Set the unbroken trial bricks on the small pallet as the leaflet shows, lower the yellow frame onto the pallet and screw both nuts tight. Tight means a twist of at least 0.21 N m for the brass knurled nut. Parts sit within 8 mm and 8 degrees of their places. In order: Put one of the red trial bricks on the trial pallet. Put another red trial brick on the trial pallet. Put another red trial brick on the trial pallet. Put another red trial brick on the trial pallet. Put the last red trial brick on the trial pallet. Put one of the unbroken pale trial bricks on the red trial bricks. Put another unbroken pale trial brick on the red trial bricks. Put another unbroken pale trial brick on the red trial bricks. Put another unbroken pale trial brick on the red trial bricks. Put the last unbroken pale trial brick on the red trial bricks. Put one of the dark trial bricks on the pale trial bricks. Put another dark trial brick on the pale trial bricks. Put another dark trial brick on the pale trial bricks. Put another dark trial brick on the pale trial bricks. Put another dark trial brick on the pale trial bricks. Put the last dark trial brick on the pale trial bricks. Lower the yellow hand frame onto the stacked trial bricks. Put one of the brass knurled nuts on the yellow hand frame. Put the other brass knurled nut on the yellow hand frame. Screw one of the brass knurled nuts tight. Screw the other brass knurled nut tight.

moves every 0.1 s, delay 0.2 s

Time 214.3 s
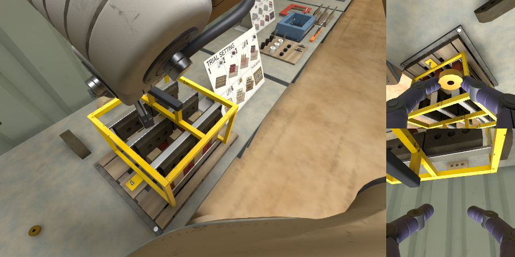C552 R460557325457564564417500444042t500470646i500529646e535485297 L391568303540591513469500595022t500520646i500481646e374503243

B491508555
B493507543
B495505530
B497503517
B499501509
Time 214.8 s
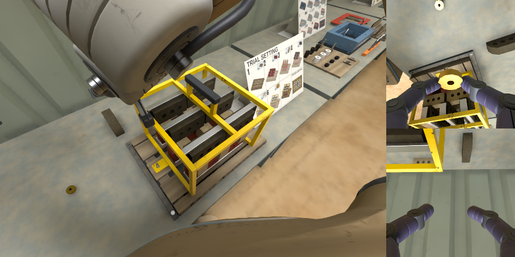C552 R460557325457564564417500444042t500470646i500529646e534485297 L391568303540591513469500595022t500520646i500481646e374503241

B501502511
B501505521
B501508534
B501511546
B501513557
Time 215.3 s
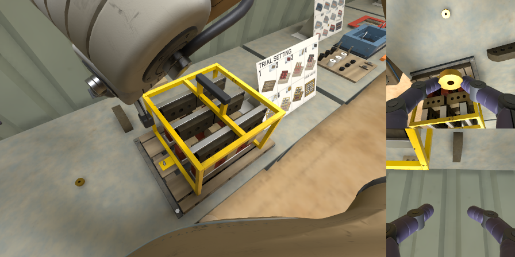C552 R459557325457564563417499444042t500470646i500529646e533485296 L390568303540591513469500595022t500520646i500481646e373503240

B501515567
B501516575
B502518580
B501518581
B501519583
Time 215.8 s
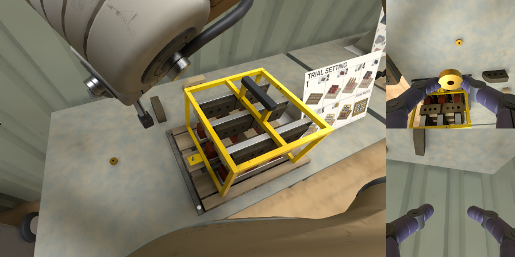C552 R460557324457564564417500444042t500470646i500529646e535485296 L391568303540591513469500595022t500520646i500481646e374503242

B501518580
B501518578
B501516570
B501515564
B501512554
